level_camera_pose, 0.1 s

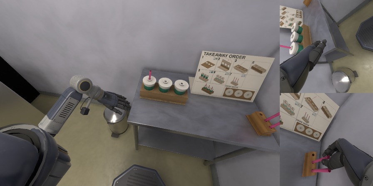R 713 454 287, 0 100 0, 49 0 87, 5, tips 15 33 125, 21 53 126, 4 53 126, -13 50 121, -28 52 109. L -166 546 340, -19 97 15, -98 -19 -5, 29, tips 56 -104 74, 27 -143 97, 5 -153 101, -18 -145 97, -40 -123 85. Base. Camera 648, 0 77 64, 100 0 0
R678614322500600500549500587005t500500500i500500500m500500500r500500500l500500500 L458637335481597515402481495029t500500500i500500500m500500500r500500500l500500500 B500500500

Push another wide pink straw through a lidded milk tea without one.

R678604322500600500549500587000t501512496i500495498m501498499r500498500l501498500 L459637335481597515402481495029i500500501m500501500r500501499
